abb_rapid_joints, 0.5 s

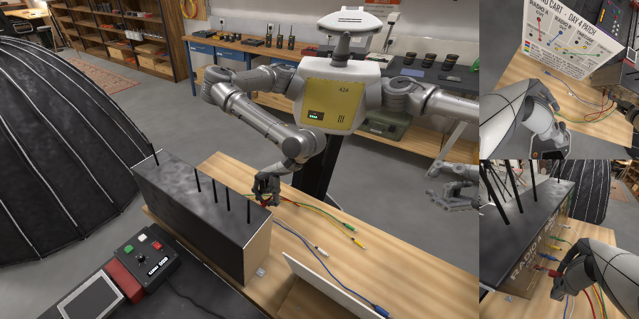R joints 99 42 -88 91 -97 101 3, 633 -121 1010, 45 10 -89, -28 -93 -25, 1, tips 18 39 122, 19 63 123, 7 48 68, -11 47 60. L joints 74 72 -50 78 -60 92 -113, 589 244 1184, -45 -75 -49, -64 -11 76, 13, tips 16 -30 122, 18 -72 124, 6 -46 80, -11 -43 71. Torso joints 683. Base. Camera 1086 -17 1576, -71 -29 -64, -36 93 -3
T_ROB_R: MoveAbsJ [99.0,42.4,-88.3,90.6,-97.1,101.1,2.8], vmax, fine, tool0;
T_ROB_R: g_MoveTo 0.9;
T_ROB_R: Set_thumb [17.8,38.7,121.5];
T_ROB_R: Set_index [18.8,63.3,122.6];
T_ROB_R: Set_middle [7.0,48.3,67.7];
T_ROB_R: Set_ring [-10.6,46.8,60.2];
T_ROB_L: MoveAbsJ [73.8,72.3,-49.9,78.4,-59.6,92.2,-113.3], vmax, fine, tool0;
T_ROB_L: g_MoveTo 12.6;
T_ROB_L: Set_thumb [16.3,-30.4,122.4];
T_ROB_L: Set_index [17.8,-72.0,123.6];
T_ROB_L: Set_middle [6.4,-46.5,79.5];
T_ROB_L: Set_ring [-10.7,-43.2,71.1];
Set_torso [683.1];
Set_base [0.0,0.0,0.0];

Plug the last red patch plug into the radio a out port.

T_ROB_R: MoveAbsJ [98.7,42.6,-88.2,89.7,-96.7,101.1,3.0], vmax, fine, tool0;
T_ROB_R: g_MoveTo 0.1;
T_ROB_R: Set_thumb [19.0,53.6,115.7];
T_ROB_R: Set_index [21.7,49.2,115.5];
T_ROB_R: Set_middle [7.0,48.0,68.0];
T_ROB_R: Set_ring [-10.6,46.2,60.6];
T_ROB_L: MoveAbsJ [73.8,72.3,-49.9,78.3,-59.6,92.2,-113.3], vmax, fine, tool0;
T_ROB_L: g_MoveTo 12.4;
T_ROB_L: Set_thumb [16.4,-30.4,122.1];
T_ROB_L: Set_index [17.8,-71.6,123.3];
T_ROB_L: Set_middle [6.3,-46.9,79.4];
T_ROB_L: Set_ring [-10.7,-43.3,70.8];
Set_base [0.0,0.1,0.0];
